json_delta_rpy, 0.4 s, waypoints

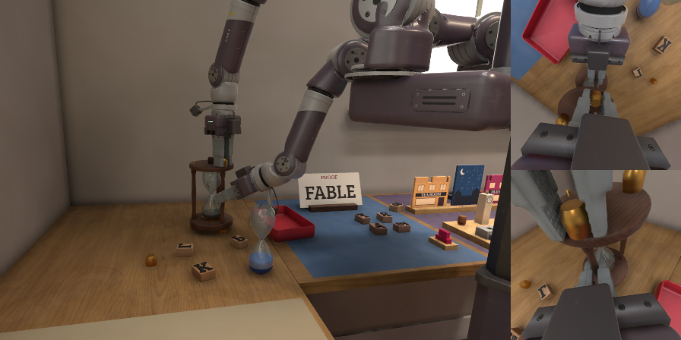R 476 249 107, 79 36 -50, 41 -91 0, 12. L 477 250 207, 0 0 -100, -30 96 0, 23. Base. Camera -255 704 365, 77 -60 -21, -61 -79 3

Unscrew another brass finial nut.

{"right": {"position": {"x": 0.3, "y": -0.1, "z": -1.2}, "rotation": {"roll": 0.1, "pitch": 0.1, "yaw": 0.1}, "grip": 0.00}, "left": {"position": {"x": 3.0, "y": 0.0, "z": -1.1}, "rotation": {"roll": 0.0, "pitch": -0.1, "yaw": 0.0}, "grip": 0.00}, "base": {"forward": 0.3, "left": 0.1, "turn_left": 0.0}}
